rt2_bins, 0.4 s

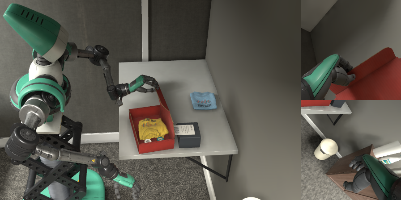R 371 -461 68, -2 -22 -97, 99 10 -5, 50, tips 15 14 125, 21 79 125, 4 79 125, -13 80 121, -28 82 109. L 552 32 276, 93 0 -38, -38 0 -93, 0, tips 15 -38 124, 20 -52 125, 4 -53 124, -13 -50 122, -28 -55 110. Base. Camera 376 -1496 1381, 8 79 -61, 100 -10 0

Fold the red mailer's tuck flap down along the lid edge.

0 172 165 120 121 158 180 121 128 128 128 128 128 128 128 128 128 128 128 128 128 128 128 128 128 128 128 128 128 254 128 128 128 128 128 128 128 128 128 128 128 128 128 128 128 128 128 128
